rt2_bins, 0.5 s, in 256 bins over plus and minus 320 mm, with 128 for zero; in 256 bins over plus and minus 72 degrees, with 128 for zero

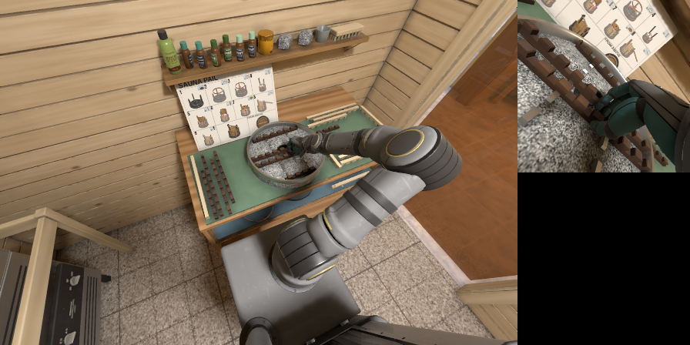R 448 -205 71, 10 0 -99, 99 2 10, 17, tips 12 25 104, 20 54 105, 4 55 105. Base. Head -22 56. Camera 5 131 721, 51 -21 -83, -37 -93 0

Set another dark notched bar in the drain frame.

0 129 135 136 128 127 135 196 128 128 128 128 128 128 128 128 128 128 128 128 128 128
